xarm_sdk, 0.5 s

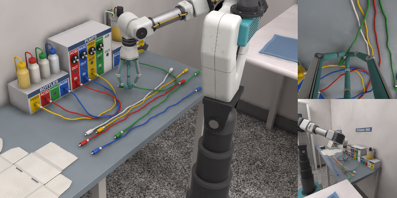R 491 -273 822, 0 0 -100, -51 86 0, 5, tips 0 -13 200, 3 3 201, -8 5 200. Base. Camera -275 1092 1795, 37 -75 -55, -89 -46 3
arm.set_servo_cartesian([490.8, -273.5, 822.0, 179.9, 0.3, -149.3])
arm.set_gripper_position(25)
arm.move_thumb(0.0, -13.1, 200.4)
arm.move_index(3.5, 2.7, 201.3)
arm.move_middle(-8.0, 5.0, 199.8)
base.move(0.0, 0.0, 0.0)

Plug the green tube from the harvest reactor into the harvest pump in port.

arm.set_servo_cartesian([491.0, -273.9, 822.4, 179.8, 0.2, -149.3])
arm.set_gripper_position(0)
arm.move_thumb(0.0, -4.1, 197.4)
arm.move_index(-5.7, -3.5, 196.1)
arm.move_middle(0.0, 0.1, 196.8)
base.move(0.0, 0.1, 0.0)
